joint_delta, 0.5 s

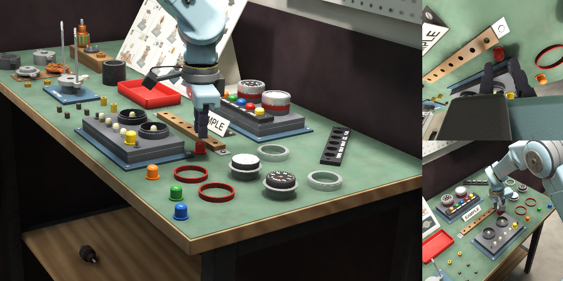R joints 5 40 -9 98 -5 50 -11, 585 -108 49, 0 0 -100, -36 -93 0, 28. Torso joints 502. Camera -80 -1146 496, 52 78 -36, 84 -55 3

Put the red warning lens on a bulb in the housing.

R503509502503505487500500
